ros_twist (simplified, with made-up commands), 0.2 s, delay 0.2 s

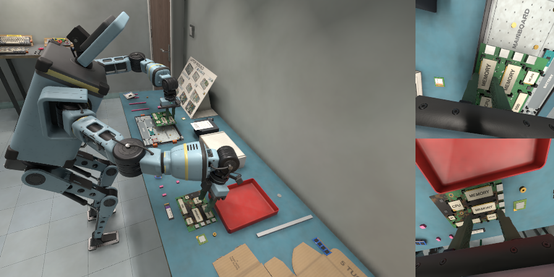R 464 -654 70, -31 0 -95, -1 -100 0, 48. L 526 -3 68, 0 0 -100, -100 -1 0, 23. Base. Camera 214 -1078 713, 39 72 -58, 90 -42 9

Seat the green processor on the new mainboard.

right_twist: {linear: {x: 0.000, y: 0.000, z: 0.000}, angular: {x: 0.00, y: 0.00, z: 0.00}}
right_gripper: {position: 0.048}
left_twist: {linear: {x: 0.000, y: 0.000, z: 0.000}, angular: {x: 0.00, y: 0.00, z: 0.00}}
left_gripper: {position: 0.000}
cmd_vel: {linear: {x: -0.057, y: -0.145}, angular: {z: 0.00}}
